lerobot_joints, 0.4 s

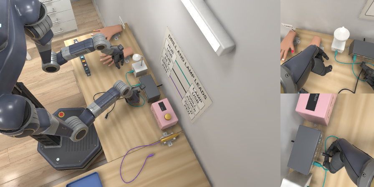R joints -20 30 -26 58 4 -63 133, 527 100 828, 26 72 -65, 25 -70 -67, 1, tips 18 35 106, 19 56 108, 7 45 62, -10 43 55, -22 42 51. L joints -32 -2 41 111 -2 -84 61, 430 240 918, 16 -46 -87, -49 -80 34, 12, tips 15 -28 124, 15 -66 125, 7 -43 74, -10 -40 66, -21 -39 60. Torso joints 691. Base. Camera 426 -469 2069, 9 41 -91, 100 -7 6
{"right_j1.pos": -19.8, "right_j2.pos": 29.5, "right_j3.pos": -26.4, "right_j4.pos": 57.8, "right_j5.pos": 4.3, "right_j6.pos": -63.1, "right_j7.pos": 133.3, "right_grip.pos": 1, "right_thumb_x.pos": 17.9, "right_thumb_y.pos": 34.9, "right_thumb_z.pos": 106.0, "right_index_x.pos": 18.6, "right_index_y.pos": 55.6, "right_index_z.pos": 108.1, "right_middle_x.pos": 6.6, "right_middle_y.pos": 45.3, "right_middle_z.pos": 62.3, "right_ring_x.pos": -10.1, "right_ring_y.pos": 43.5, "right_ring_z.pos": 55.5, "right_little_x.pos": -21.9, "right_little_y.pos": 41.9, "right_little_z.pos": 50.6, "left_j1.pos": -32.2, "left_j2.pos": -1.6, "left_j3.pos": 40.6, "left_j4.pos": 110.9, "left_j5.pos": -2.0, "left_j6.pos": -83.8, "left_j7.pos": 60.9, "left_grip.pos": 12, "left_thumb_x.pos": 15.2, "left_thumb_y.pos": -27.9, "left_thumb_z.pos": 123.9, "left_index_x.pos": 15.3, "left_index_y.pos": -66.3, "left_index_z.pos": 125.1, "left_middle_x.pos": 6.7, "left_middle_y.pos": -43.3, "left_middle_z.pos": 73.5, "left_ring_x.pos": -10.3, "left_ring_y.pos": -40.2, "left_ring_z.pos": 66.0, "left_little_x.pos": -21.0, "left_little_y.pos": -38.8, "left_little_z.pos": 59.6, "t1.pos": 691.3, "forward.pos": 0.0, "left.pos": 0.0, "turn_left.pos": 0.0}

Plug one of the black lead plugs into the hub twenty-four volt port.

{"right_j1.pos": -19.7, "right_j2.pos": 29.9, "right_j3.pos": -26.2, "right_j4.pos": 57.0, "right_j5.pos": 4.6, "right_j6.pos": -62.7, "right_j7.pos": 132.8, "right_grip.pos": 0, "right_thumb_x.pos": 19.9, "right_thumb_y.pos": 48.3, "right_thumb_z.pos": 98.9, "right_index_x.pos": 21.8, "right_index_y.pos": 42.2, "right_index_z.pos": 99.5, "right_middle_x.pos": 6.6, "right_middle_y.pos": 44.6, "right_middle_z.pos": 62.6, "right_ring_x.pos": -10.2, "right_ring_y.pos": 43.8, "right_ring_z.pos": 55.3, "right_little_x.pos": -21.2, "right_little_y.pos": 41.0, "right_little_z.pos": 51.3, "left_j1.pos": -32.3, "left_j2.pos": -1.6, "left_j3.pos": 40.5, "left_j4.pos": 110.9, "left_j5.pos": -2.0, "left_j6.pos": -83.8, "left_j7.pos": 61.0, "left_grip.pos": 13, "left_thumb_x.pos": 15.3, "left_thumb_y.pos": -27.7, "left_thumb_z.pos": 124.0, "left_index_x.pos": 15.2, "left_index_y.pos": -66.2, "left_index_z.pos": 125.1, "left_middle_x.pos": 6.6, "left_middle_y.pos": -43.4, "left_middle_z.pos": 73.7, "left_ring_x.pos": -10.4, "left_ring_y.pos": -40.5, "left_ring_z.pos": 65.9, "left_little_x.pos": -21.1, "left_little_y.pos": -39.1, "left_little_z.pos": 58.9, "t1.pos": 691.3, "forward.pos": 0.0, "left.pos": 0.0, "turn_left.pos": 0.0}
